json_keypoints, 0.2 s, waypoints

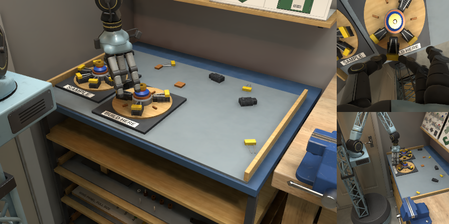R 490 -90 150, 0 0 -100, -54 -84 0, 30, tips 0 -29 175, 30 95 177, 0 24 178, -30 95 176. Camera -413 -760 718, 75 39 -54, 46 -89 0
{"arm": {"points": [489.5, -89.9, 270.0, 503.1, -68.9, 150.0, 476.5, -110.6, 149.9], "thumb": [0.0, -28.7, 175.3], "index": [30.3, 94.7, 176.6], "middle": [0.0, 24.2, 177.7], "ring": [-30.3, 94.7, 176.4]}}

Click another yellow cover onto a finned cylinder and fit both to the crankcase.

{"arm": {"points": [487.6, -91.0, 253.2, 496.6, -76.6, 133.1, 478.0, -105.7, 133.2], "thumb": [0.0, -13.9, 170.7], "index": [30.3, 95.2, 175.8], "middle": [0.0, 2.8, 170.4], "ring": [-30.3, 94.6, 176.5]}}
